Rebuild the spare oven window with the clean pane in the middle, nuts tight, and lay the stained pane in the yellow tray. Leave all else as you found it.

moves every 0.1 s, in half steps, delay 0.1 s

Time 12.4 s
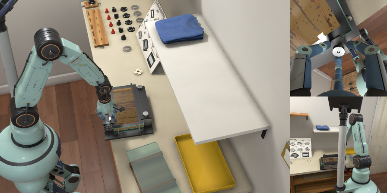C547 R443849538500600500420500440039t500473647i524514646m476514646e401712522

R500500500500498500500t500505500i496498500m504498500
R500500500500498500500t500505500i496498500m504498500
R500500500500496500500t500505500i496498500m504498500
R500500500500496500500t500501500i496497500m504498500
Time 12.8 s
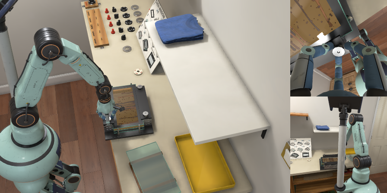C547 R443849538499600500421500439029t500479647i520512646m480511646e401712522

R500500500500488500500i496497500m499500500
R500500500500476500500t500506498i495497498m506497498
R500502500500466500500t500515494i486491492m516491492
R500502500500456500500t500518492i483489489m521489489
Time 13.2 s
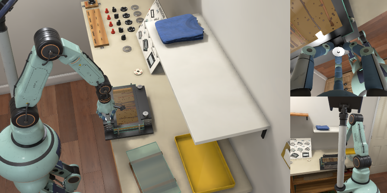C547 R443849538500600500428500431026t500479647i517511647m481511647e401712522

R500500500500444500500
R500500500500434500500i483488489m521489488
R500500500500418500500t500517491i483487489
R500500498500402498500
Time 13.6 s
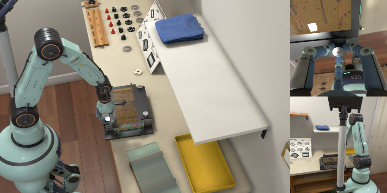C547 R443849538500600500461500408023t500481647i515511646m482510646e401712522

R500498498500396498500t500519490i481486487m524488486
R500498498498394500500t500521489i479484485m526487484
R500498498498394500500t500522488
R500498498500394500500i478485485
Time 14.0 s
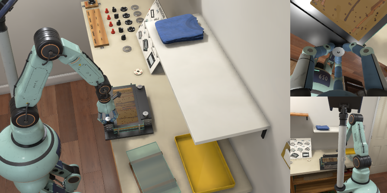C547 R443849538500600500527500404022t500481647i515510646m482509646e401712522

R500498498500394500500
R501498498500394500500
R501498498500394500500
R501498498500394500500
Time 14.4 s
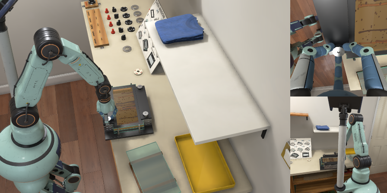C547 R443849538500600500592500461022t500481646i516510646m483509646e401712522

R501498498500394498500
R501498498500394498500
R502498500500394500500
R502498500500394500500
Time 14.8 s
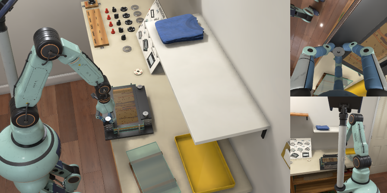C547 R443849538500600500595499530022t500481646i516510646m483509646e401712522

R502498500500396500500
R502498500500394498500
R502498500500394498500
R502498500500394500500i478484485
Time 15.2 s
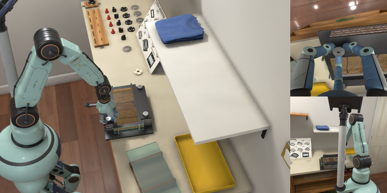C547 R443849538500600501536499593022t500481646i516510646m483510646e401712522

R502498500500394500500
R502498500500394498500
R502498500500394498500
R502498501500392500500
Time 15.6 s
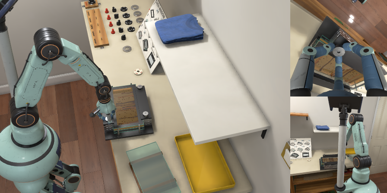C547 R443849538500600501458499591022t500482646i516510646m483510646e401712521

R502500501498394500500
R500500500500392498500
R500498500500394500500
R500498500500402500500
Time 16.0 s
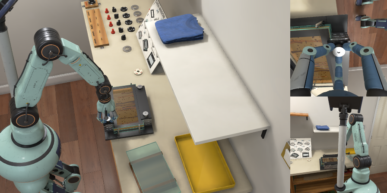C547 R443849538500600500405500532022t500482646i516510646m483510646e401712522

R500500500500440500500
R500500500500478500500
hold
hold
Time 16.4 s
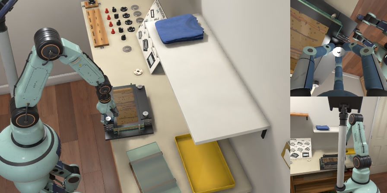C547 R443849538499600500401499485022t500482646i516510646m483510646e401712522

R500498500500502500500t500516492i482487489m519489489
R500498500500510500500t500506498i494495497m507496497
R500500500500548500500t500499500i501500500m499500500
R500500500500588500500t500497500i502502500m497501500
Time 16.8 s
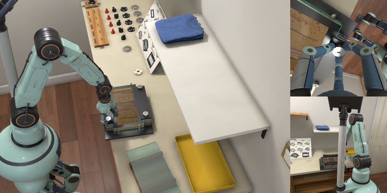C547 R443849538499600500401499488023t500481646i517510646m483510646e401712522

R500500500500606500500t500495500i503503500m496502500
R500500500500608500500t500494500i504503500m495502500
R500500500500608500500i504502500
R500500500500608500500t500498500m498501500
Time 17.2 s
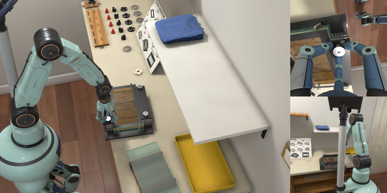C547 R443848538500600500413500549031t500477647i520512646m480512646e401712522

R500500500500610500500
R500500500500608500500
R500500500500608500500
R500500500502610500500
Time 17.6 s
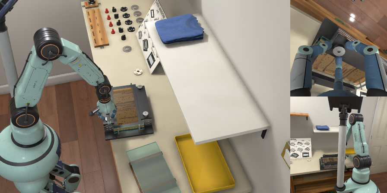C547 R443848538500600500486500599037t500473647i523513646m477514646e401712522

R500500500502610500500
R500500498500610502500
R500500500500608502500
R500500500500608500500
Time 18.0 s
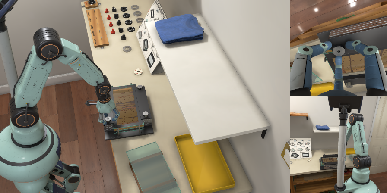C547 R443848538500600500565500576037t500473647i523513646m477514646e401712522

R500500500500608500500
R500500500500608500500
R500500500500608500500
R500500500502608500500
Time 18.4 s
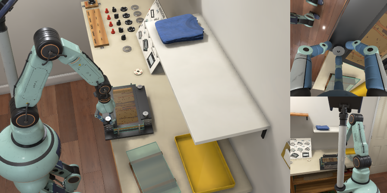C547 R443849538500600500600500505037t500473647i523513646m477514646e401712522

R500500500502608500500
R500500500500608500500
R500500500500610500500
R500500500500610500500
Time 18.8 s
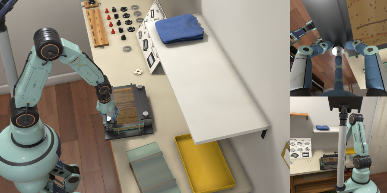C547 R443849538500600500572500430037t500473647i523513646m477514646e401712522

R500500500500610500500
R500500500500608500500
R500500500500610500500
R500500500500608500500
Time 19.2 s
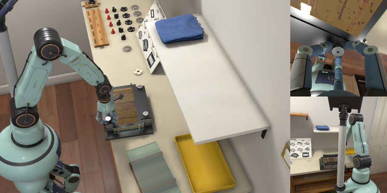C547 R443849538500600500497500400037t500473647i523513646m477514646e401712522

R500500500500608500500
R500500500500602500500
R500500500500566500500
hold
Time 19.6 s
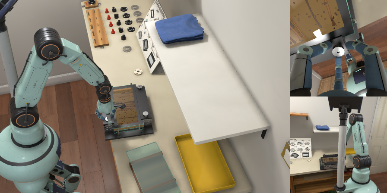C547 R443849538499600500425499433037t500473647i523513646m477514646e401712522

hold
hold
Rt500506500i496498500m504498500
hold
R500500500500498500500t500506500i496498500m504497500
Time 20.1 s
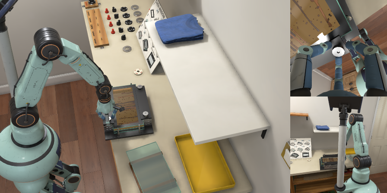C547 R443849538499600500420499440036t500475647i523513646m477513646e401712522

R500500500500490500500t500506500i496498500m504497500
R500500500500452500500t500501500i496498500m504497500
R500500500500412500500i496498500m500500499
R500500500500396500500t500503499i500499500m502499499
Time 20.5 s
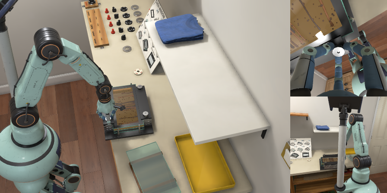C547 R443848538500600500431499428026t500480648i518511647m481511647e401712522

R500498500500392500500t500510496i493495496m510496496
R498498500500392500500t500516493i486491492m518491492
R498500499500390500500t500520490i481488488m522488488
R500498498500392500500t500519491
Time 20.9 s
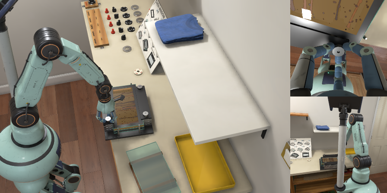C547 R443848538500600499504499400024t500481647i517510646m482510646e401712522

R500498498500390500500m519488489
R501498498500390500500t500518491i481490489
R501498498500392500500
R501498498500390500500
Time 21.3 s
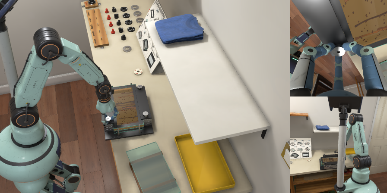C547 R443848538500600500569500428023t500481647i517509646m483510646e401712522

R501498498500390500500
R501498498500390500500
R501498498500392498500
R501498498500392498500
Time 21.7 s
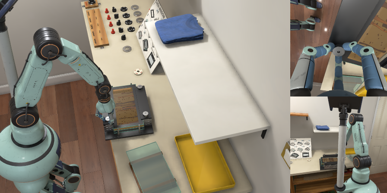C547 R443848538500600500600500502023t500481647i517509646m483510646e401712522

R502498500500390500500
R502498500500392500500
R502498500500390500500
R502498500500390500500
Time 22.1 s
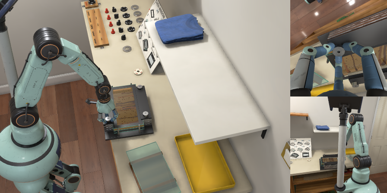C547 R443848538500600501559499581022t500481647i517510646m483510646e401711521

R502498500500390498500
R502500500500392498500
R502498500498390499500m518487489
R502498500498390500500
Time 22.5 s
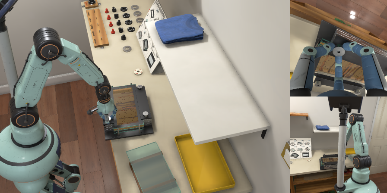C547 R443848538500600501481499598022t500481647i517510646m483510646e401711521

R502500500500390500500
R502500500500390500500
R500498500500390500500
R500498500500390500500
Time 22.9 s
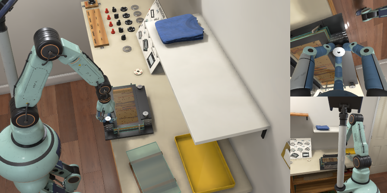C547 R443848538500600500415499552022t500482646i516510646m482510646e401712522

R500500500500398498500
R500500500500436498500
R500498500500478500500
Rt500515493i485489491m516489491
